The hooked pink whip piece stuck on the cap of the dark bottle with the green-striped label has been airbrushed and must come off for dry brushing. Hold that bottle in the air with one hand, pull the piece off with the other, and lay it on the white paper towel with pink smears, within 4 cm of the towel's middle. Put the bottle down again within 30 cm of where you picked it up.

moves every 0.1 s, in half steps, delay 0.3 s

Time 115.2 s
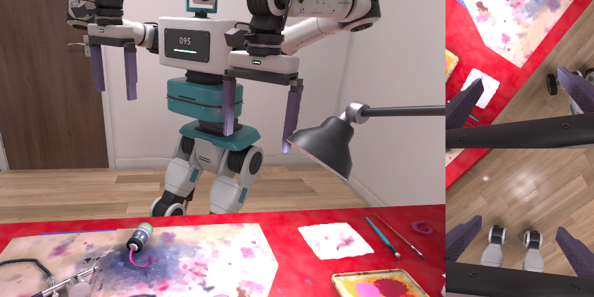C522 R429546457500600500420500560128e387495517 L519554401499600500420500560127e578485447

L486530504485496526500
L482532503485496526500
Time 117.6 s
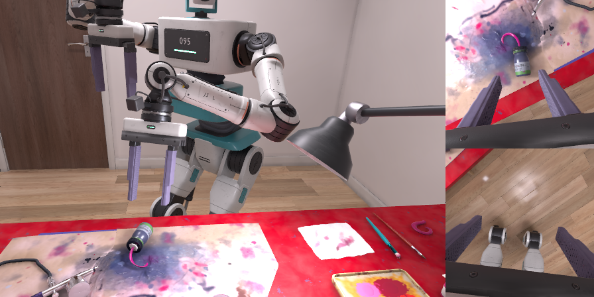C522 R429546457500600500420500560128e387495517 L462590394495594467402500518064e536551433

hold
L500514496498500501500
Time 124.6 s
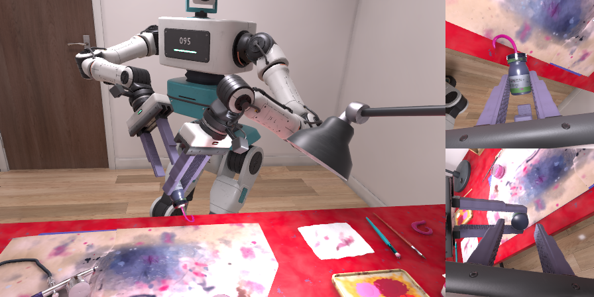C522 R471579414541566438434569530052e393534512 L475588407452588506437471428033e559562446

hold
hold
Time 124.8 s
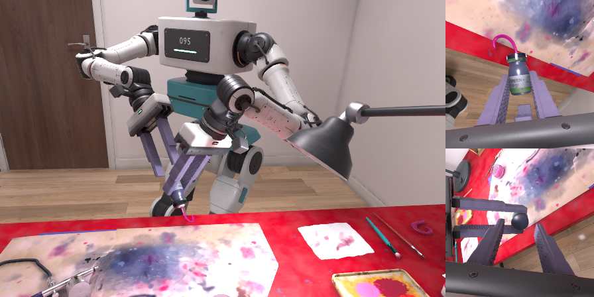C522 R471579414541566438434569530052e393534512 L475588407452588506437471428033e559562446

hold
hold
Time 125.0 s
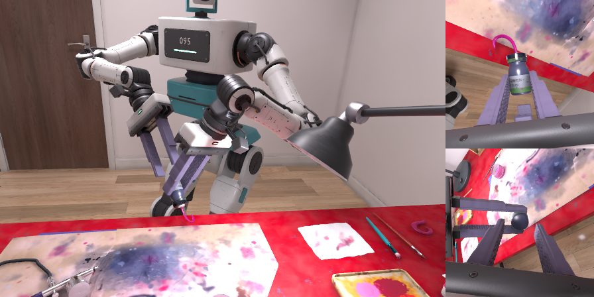C522 R471579414541566438434569530052e393534512 L475588407452588506437471428033e559562446

hold
hold
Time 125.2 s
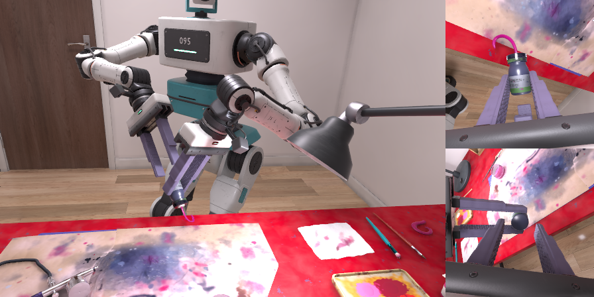C522 R471579414541566438434569530052e393534512 L475588407452588506437471428033e559562446

hold
hold
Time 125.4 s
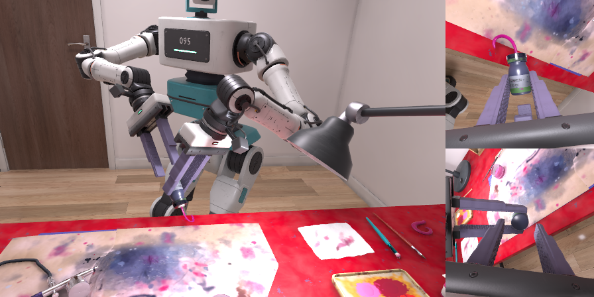C522 R471579414541566438434569530052e393534512 L475588407452588506437471428033e559562446

R508512488
R516524476501500502500
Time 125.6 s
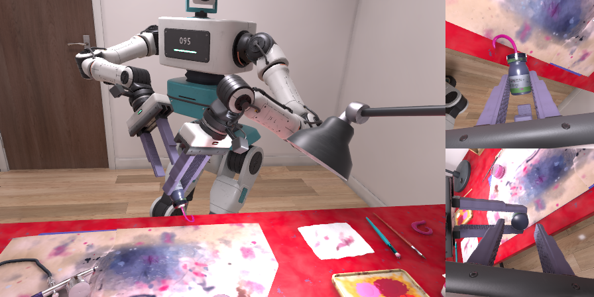C522 R471579414541566438434569530052e393534512 L475588407452588506437471428033e559562446

R520532470
R520534470
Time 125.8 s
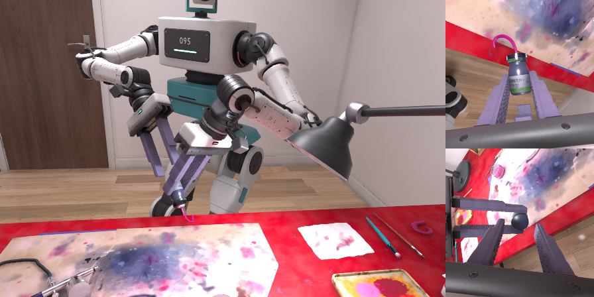C522 R471579414541566437434569530052e393534512 L475588407452588506437471428033e559562446

R516526476500502500500
R509516485
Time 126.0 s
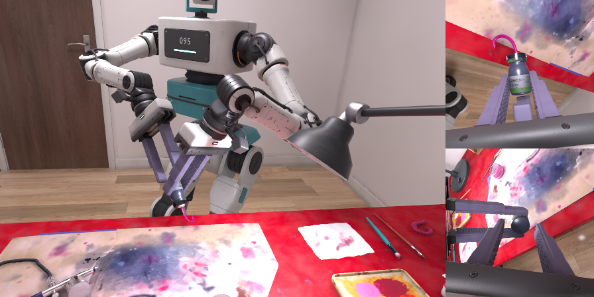C522 R474582410541567438433568530052e396534510 L475588407452588506437471428033e559562446

R504506494
hold
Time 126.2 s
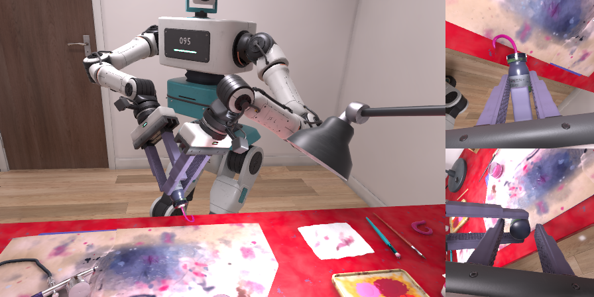C522 R476586407540567438433568530052e400536508 L475588407452588506437471428033e559562446

hold
R500500500500500500460
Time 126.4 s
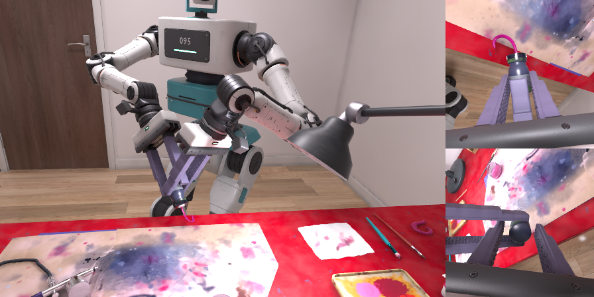C522 R476588406540567438433568531052e403537507 L475588407452588506437471428033e559562446

R499500498500500500460
R500500500500500500460
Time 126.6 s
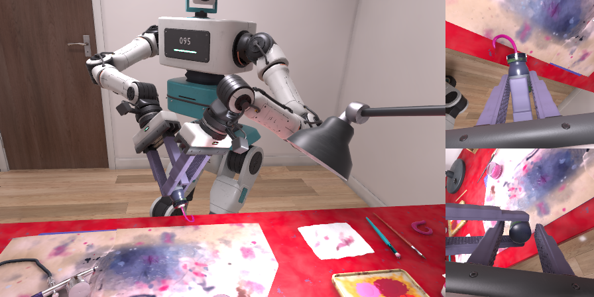C522 R477587406540567438433568531052e403537507 L475588407452588506437471428033e559562446

R500500500500500500460
R500500500500500500490
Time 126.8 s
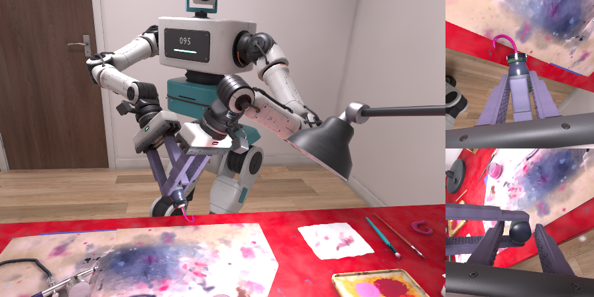C522 R476587406540567438433568531052e403537507 L475588407452588506437471428033e559562446

R500500500500500500490
R500500500500500500490
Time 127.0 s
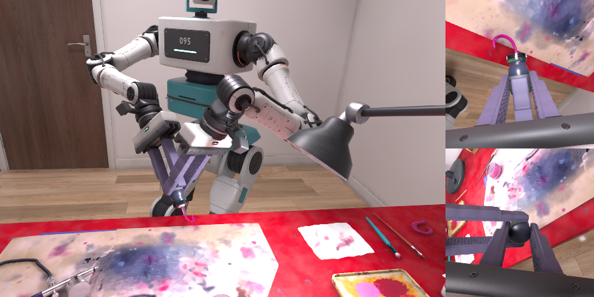C522 R476588406540567438433568531033e403537507 L475588407452588506437471428033e559562446

hold
hold
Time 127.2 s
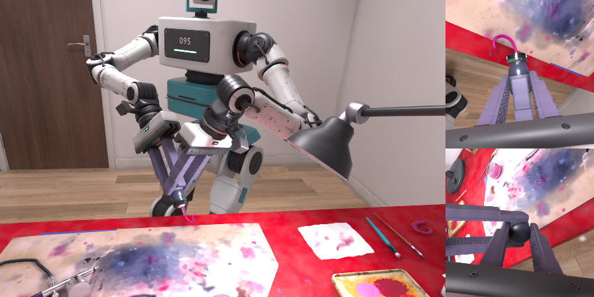C522 R476588406540567438433568531033e403537507 L475588407452588506437471428033e559562446

hold
hold
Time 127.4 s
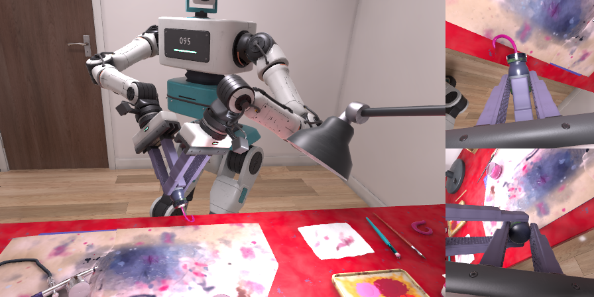C522 R476588406540567438433568531033e403537507 L475588407452588506437471428033e559562446

hold
L500500500500500500523
